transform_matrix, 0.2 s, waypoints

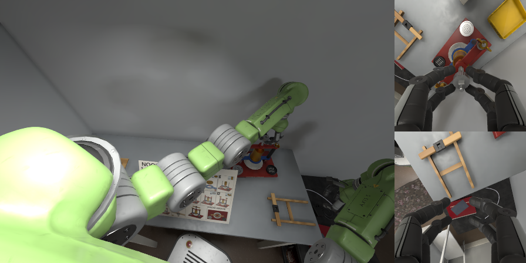R 512 -361 189, 0 0 -100, 100 -2 0, 31, tips 18 -24 147, 18 23 147, -18 23 147, -18 -23 146. L 644 -49 270, 0 0 -100, 37 93 0, 16, tips 18 16 146, 18 -16 147, -18 -16 147, -18 16 147. Base. Head 28 50. Camera 103 34 846, 56 30 -77, 47 -88 0
right matrix: 0.016 1.000 -0.001 0.512 1.000 -0.016 0.002 -0.361 0.002 -0.001 -1.000 0.189; gripper: 0.031; thumb: 0.018 -0.024 0.147; index: 0.018 0.023 0.147; middle: -0.018 0.023 0.147; ring: -0.018 -0.023 0.146
left matrix: -0.929 0.370 0.001 0.644 0.370 0.929 0.003 -0.049 0.000 0.003 -1.000 0.270; gripper: 0.016; thumb: 0.018 0.016 0.146; index: 0.018 -0.016 0.147; middle: -0.018 -0.016 0.147; ring: -0.018 0.016 0.147
base: 0.000 0.000 0.000
head: 0.488 0.875

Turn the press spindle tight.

right matrix: 0.016 1.000 -0.001 0.512 1.000 -0.016 0.001 -0.361 0.001 -0.001 -1.000 0.189; index: 0.018 0.024 0.147; middle: -0.018 0.023 0.146; ring: -0.018 -0.024 0.146
left matrix: -0.992 -0.129 0.004 0.644 -0.129 0.992 -0.003 -0.049 -0.004 -0.003 -1.000 0.270; thumb: 0.018 0.017 0.147; index: 0.018 -0.017 0.147
head: 0.486 0.875
